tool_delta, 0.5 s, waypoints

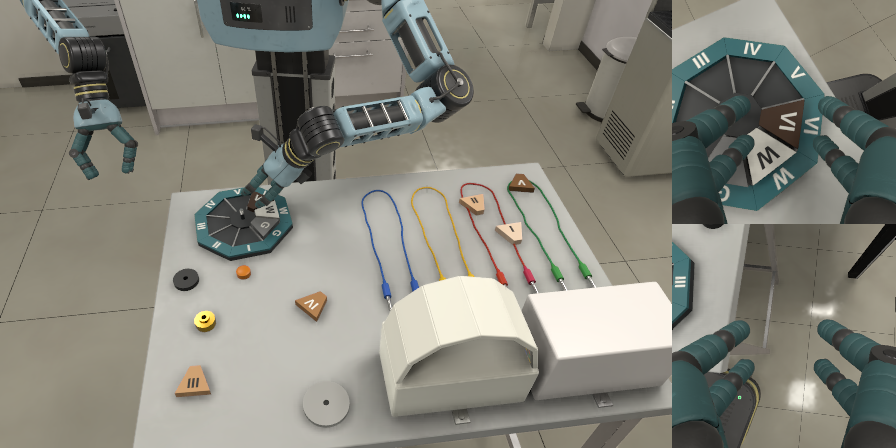R -460 676 824, 14 83 -55, -97 1 -23, 52, tips 19 -34 131, 19 34 131, -19 34 131, -19 -34 131. L -160 720 817, -58 78 23, 38 0 93, 52, tips 19 34 131, 19 -34 131, -19 -34 131, -19 34 131. Base. Camera 786, -1 71 70, 100 1 0

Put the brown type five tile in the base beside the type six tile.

R500499500500500500501t500500500i500501500m500500500r500500500 L409515425546499442499t500499499i500500500m500500500r500499499 B500500500
